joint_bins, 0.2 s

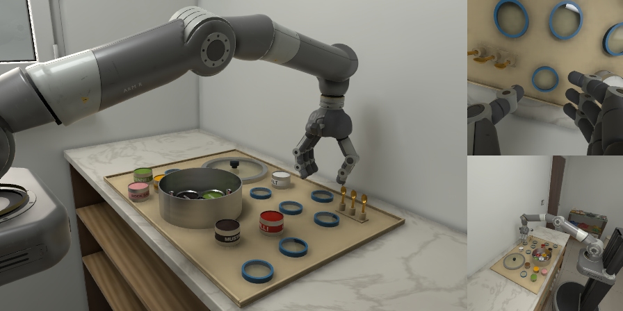R joints 11 64 16 41 -42 90 -129, 811 -67 944, 0 0 -100, -21 98 0, 68, tips 0 -47 176, 30 44 178, 0 44 178, -30 44 178. Torso joints 762. Base. Camera 25 -630 1300, 61 73 -32, 77 -64 1

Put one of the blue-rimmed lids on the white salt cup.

128 129 128 129 129 125 129 115 128 128 128 128 128 128 128 128 128 128 128 128 128 128 128 128
